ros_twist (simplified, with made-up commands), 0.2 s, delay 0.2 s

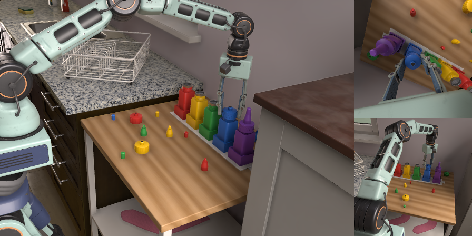R 674 -126 148, 0 0 -100, -69 73 0, 50. Base. Camera -85 -1015 700, 47 75 -46, 86 -51 5

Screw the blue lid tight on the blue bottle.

twist: {linear: {x: -0.001, y: 0.001, z: 0.001}, angular: {x: 0.00, y: 0.00, z: 0.98}}
gripper: {position: 0.062}
cmd_vel: {linear: {x: 0.000, y: 0.000}, angular: {z: 0.00}}
